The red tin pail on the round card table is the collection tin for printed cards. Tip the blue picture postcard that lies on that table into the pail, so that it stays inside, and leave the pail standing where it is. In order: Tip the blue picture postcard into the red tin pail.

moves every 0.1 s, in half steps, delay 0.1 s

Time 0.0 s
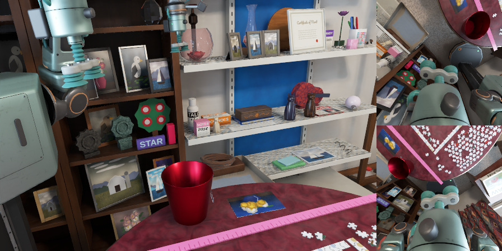C520 R460513343504600503480504402040e389462321 L491513467504600498439501421040e428455425

hold
L508508492500502498500
L522524480500506494500
L534538470500510486500
L542544464500510478500
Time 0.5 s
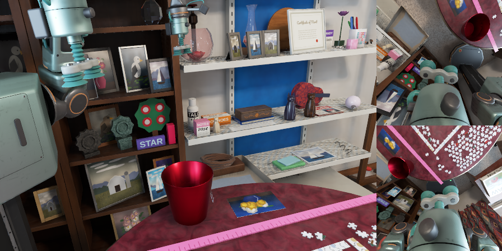C520 R460513343504600503480504402040e389462321 L494516465507600498436503423040e429455423

L544548460500510470500
L544550458500512464500
L546552460502512462500e512524446
L546552460502512462500e514526448
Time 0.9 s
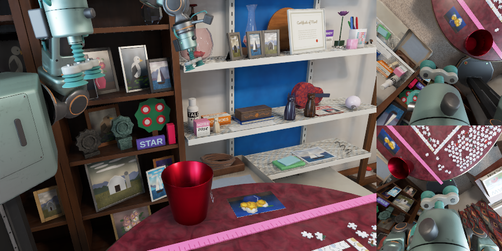C520 R460513343504600503480504402040e389462321 L504526456528596496433517428040e432459414

L548554460502512462500
L546554458504512460500
L546554460504510460500e516518472
L544556460504510462500e516514484
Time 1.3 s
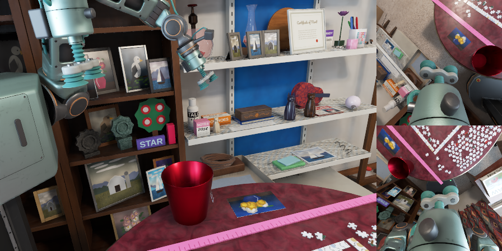C520 R460513343504600503480504402040e389462322 L514538448553585495434537434040e435464404

L544556460506510462500e526520484
L544558462506508462500e536528480
L544562460506508466500e542524494
L548570456508510472500e546520512
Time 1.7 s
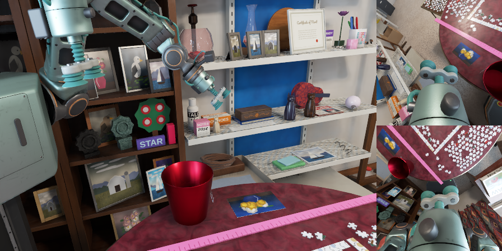C520 R460513343504600503480504402040e389462321 L523550439573568494443556440040e441469400

L548572456512512488500e546518516
L546572458512510510500e544528502
L542568462512508528500e542536488
L536566466512508536500e542542486
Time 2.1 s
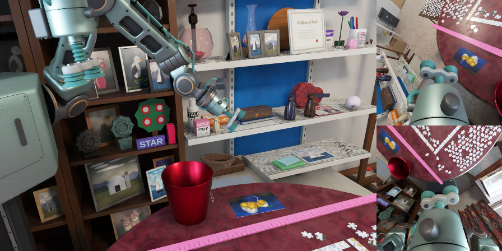C520 R460513343504600503480504402040e389462321 L533565431574567494440561449040e450473402

L532562470512510536500e542540492
L530564474510510536500e546542500
L528564476508510536500e550544506
L526564478508510536500
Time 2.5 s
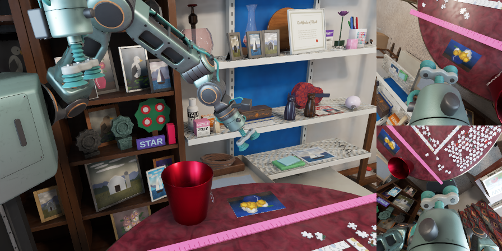C520 R460513343504600503480504402040e389462321 L540578424554584495422547458040e459482400

L524564478508510536500
L522566480508510536500
L518566484506512536500
L516568484504512536500
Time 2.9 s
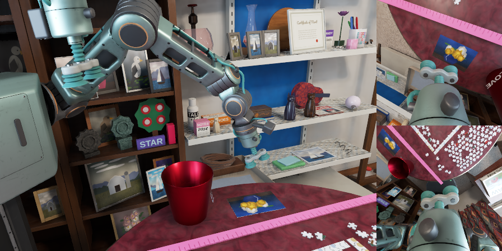C520 R460513343504600503480504402040e389462321 L545592420529596498409527467040e470493403

L512568488504512534500
L510568490504512532500
L506562494502512526500
L504556498500510516500
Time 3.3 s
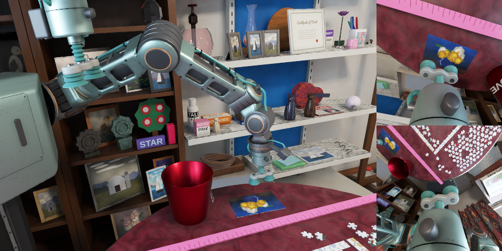C520 R460513343504600503480504402040e389462321 L548606418505600500403505476040e482506410

L500538498500506506500
L498518498
Le500508492
hold
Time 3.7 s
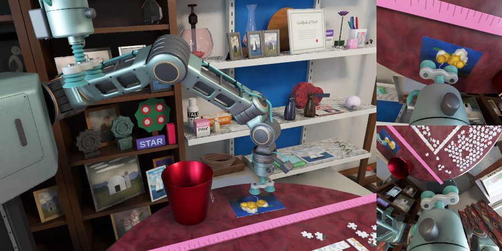C520 R460513343504600503480504402040e389462321 L548613417500600500402500480040e486514412

L500498502500500500500
L500500502500500500460
L504510498
L508524492
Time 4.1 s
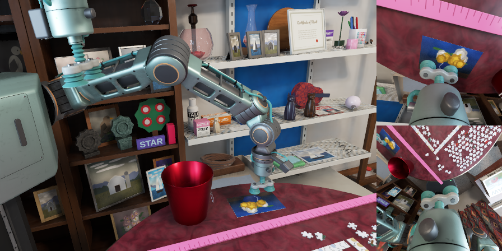C520 R460513343504600503480504402040e389462321 L548613418500600500402500480040e486515412

L508534492
L504538496500502500500
L502534500
L500526502500500500500
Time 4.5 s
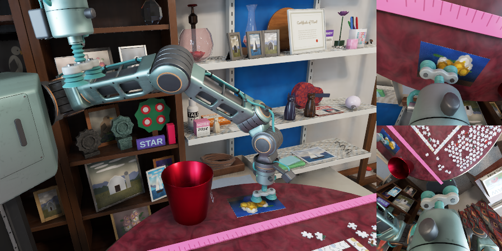C520 R460513343504600503480504402040e389462321 L549620416500600500402500481000e487521412

L500516500
hold
hold
hold
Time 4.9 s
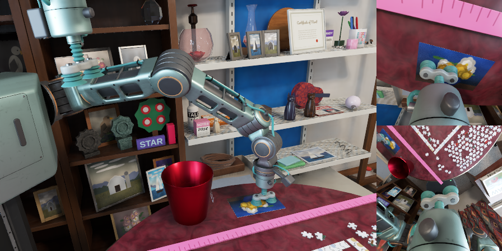C520 R460513343504600503480504402040e389462321 L549623416500600500402500480000e488523413

L498480500
L498452500500502500500
L496422498496506498500
L492406496492512496500e478430498
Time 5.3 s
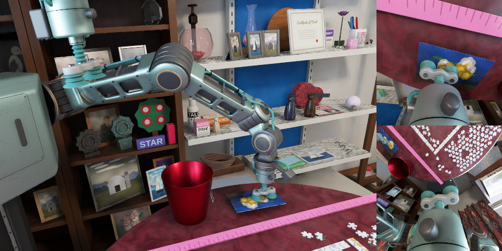C520 R460513343504600503480504402040e389462321 L549617416501600500402500481000e487519412

L486402492486522492500e472426494
L482406490484530490500
L478412490482532488500
L476418488482532486500
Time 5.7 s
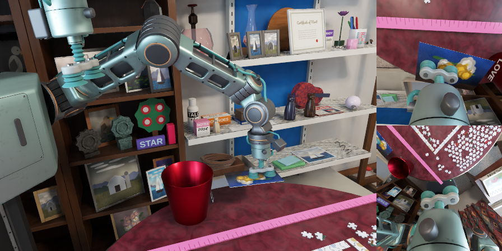C520 R460513343504600503480504402040e389462321 L546597415506599489400506498000e481504411

L470426488482532484500
L468432486484532482500
L464438484484530482500
L462442482484530482500e460456494
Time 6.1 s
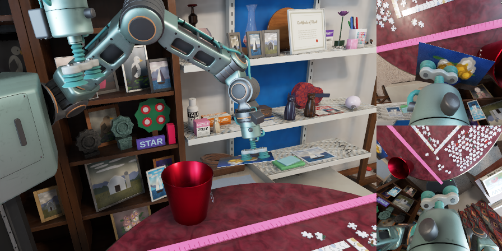C520 R460513343504600503480504402040e389462321 L539581412515596475404520519000e473490411

L458448480486530480500
L456454480486530478500
L454460480486530478500
L454464480488530478500
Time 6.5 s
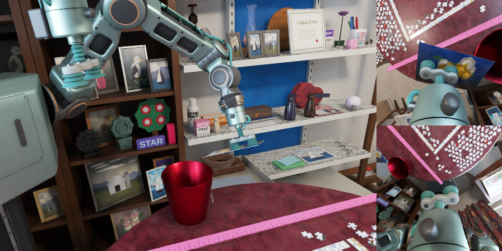C520 R460513343504600503480504402040e389462322 L530571408522589461414537536000e464481409

L452470478488528476500
L452474476488528474500
L450478476488528474500
L448482478490526472500
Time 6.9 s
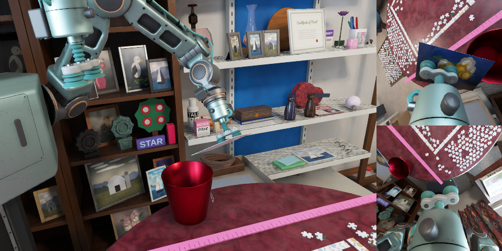C520 R460513343504600503480504402040e389462322 L520564403529581448432555548000e457474409

L448488478490524472500
L450492476490524472500e488488502
L452496478492522472500e494492504
L452500478492520472500
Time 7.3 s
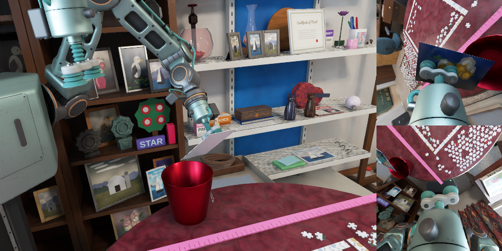C520 R460513343504600503480504402040e389462322 L510562399535570438454571553000e452471410

L454504480494516480500e496488522
L458506482496510488500e492484528
L472504488498506494500e494488520
Le498494506
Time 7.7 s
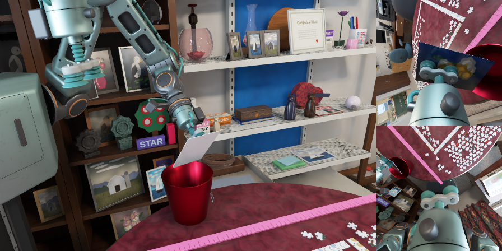C520 R460513343504600503480504402040e389462321 L501563395538562432469578554000e451468413

hold
hold
L498510502494500496500
L496522506488500492500
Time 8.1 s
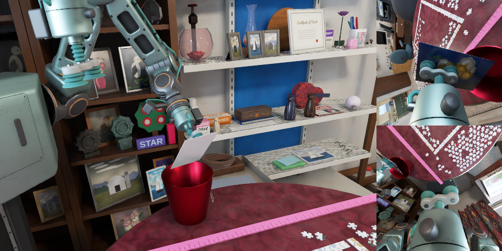C520 R460513343504600503480504402040e389462321 L500563394538562431470578554000e451468414

L494536512482500490500e572530582
L492548514478500488500e590544620
L490554514478500488500e594568648
L490558514480500490500e584586654
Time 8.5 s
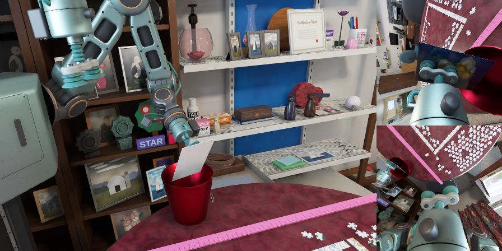C520 R460513343504600503480504402040e389462321 L499571397543549424476587543000e464474430

L492556510486500492500e564588626
L496552506e544578578
L498546502498502498500e534560534
L498540500
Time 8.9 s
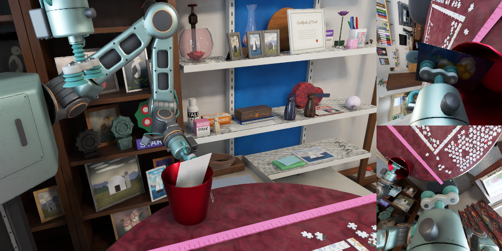C520 R460513343504600503480504402040e389462321 L498583399545540420481591535000e479491455

L498532500
L500522500
L498512500
hold
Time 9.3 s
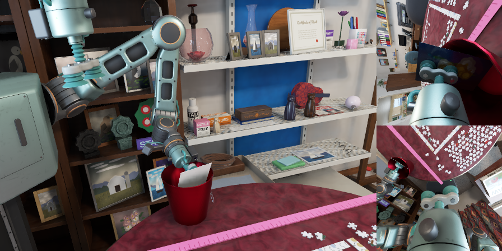C520 R460513343504600503480504402040e389462321 L498589399545540420481592535000e483500457

hold
hold
L500500500500500500530
hold
hold
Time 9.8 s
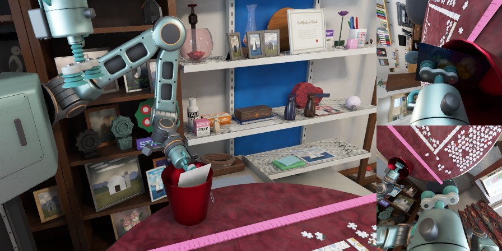C520 R460513343504600503480504402040e389462321 L497589399545540420481592535000e483500457

hold
hold
hold
L500496500
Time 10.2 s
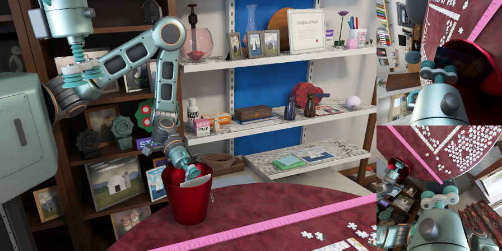C520 R460513343504600503480504402040e389462321 L498589399545540420481592535040e483500457

L496482506504500502500
L492464514508500504500
L488442518514500506500
L488424520516500508500
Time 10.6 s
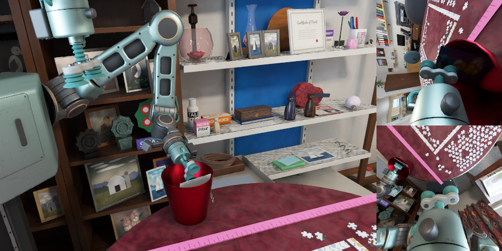C520 R460513343504600503480504402040e389462321 L497586400544543421480590538040e480494456

L488410520516500510500
L492402516516498510500e372378428
L496404512516498508500e370400428
L498412508512500506500e382426438
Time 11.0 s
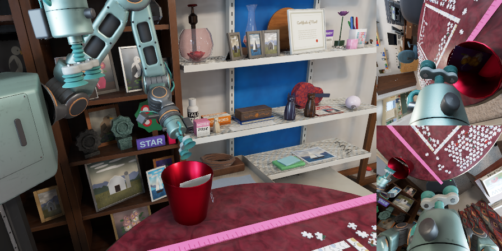C520 R460513343504600503480504402040e389462321 L494568404541554426474584547040e459469445

L498430504510500504500e410456442
L500450502506500504500e438476442
L502472500e470490462
hold
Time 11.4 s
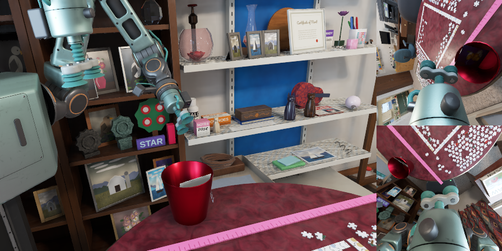C520 R460513343504600503480504402040e389462322 L494553405539561431471579553040e439458432

L500500500500500500500
hold
hold
hold
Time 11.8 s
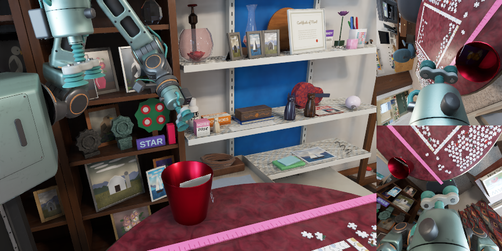C520 R460513343504600503480504402040e389462321 L494551405539561431470579554040e438457430

hold
hold
hold
hold
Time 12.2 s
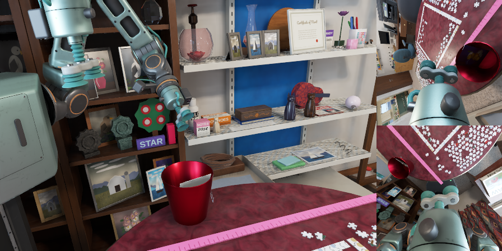C520 R460513343504600503480504402040e389462321 L494551405539561431471579554040e438457430

hold
hold
hold
hold
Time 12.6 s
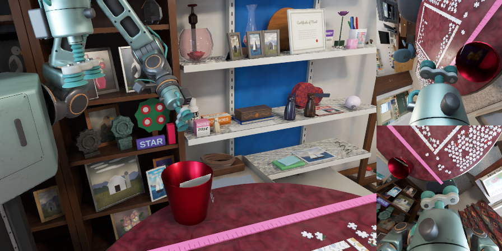C520 R460513343504600503480504402040e389462321 L494552405539561431471579554040e438457430

done
